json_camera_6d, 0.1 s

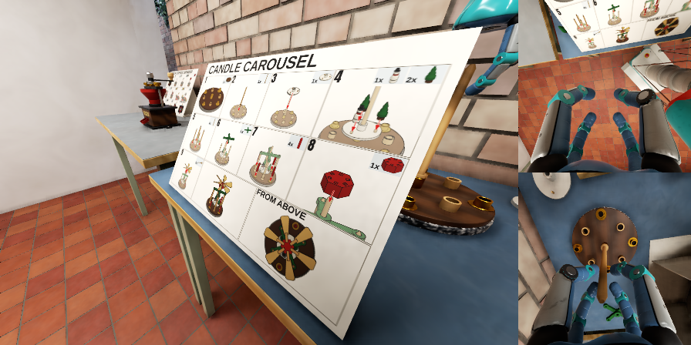R 335 -142 284, 1 89 46, -99 -5 13, 25, tips 0 -20 123, 19 0 123, 0 19 123, -19 0 123. L -213 -170 128, 3 80 60, 99 7 -13, 40, tips 0 27 123, 27 0 123, 0 -27 123, -27 0 123. Base. Head 8 27. Camera 1003, 0 -89 -46
{"right": {"position": [0.335, -0.142, 0.284], "rotation": [-0.137, 0.453, -0.881, -0.990, -0.049, 0.128], "gripper": 0.025, "thumb": [0.000, -0.020, 0.123], "index": [0.019, 0.000, 0.123], "middle": [0.000, 0.019, 0.123], "ring": [-0.019, 0.000, 0.123]}, "left": {"position": [-0.213, -0.170, 0.128], "rotation": [0.143, -0.597, 0.789, 0.989, 0.066, -0.129], "gripper": 0.040, "thumb": [0.000, 0.027, 0.123], "index": [0.027, 0.000, 0.123], "middle": [0.000, -0.027, 0.123], "ring": [-0.027, 0.000, 0.123]}, "base": [0.000, 0.000, 0.000], "head": [0.143, 0.473]}

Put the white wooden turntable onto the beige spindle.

{"right": {"position": [0.335, -0.167, 0.272], "rotation": [-0.137, 0.455, -0.880, -0.991, -0.050, 0.128], "gripper": 0.026, "thumb": [0.000, -0.020, 0.123], "index": [0.019, 0.000, 0.123], "middle": [0.000, 0.019, 0.123], "ring": [-0.019, 0.000, 0.123]}, "left": {"position": [-0.213, -0.170, 0.128], "rotation": [0.143, -0.597, 0.789, 0.989, 0.066, -0.129], "gripper": 0.040, "thumb": [0.000, 0.027, 0.124], "index": [0.027, 0.000, 0.124], "middle": [0.000, -0.027, 0.124], "ring": [-0.027, 0.000, 0.124]}, "base": [0.000, 0.000, -0.001], "head": [0.143, 0.473]}
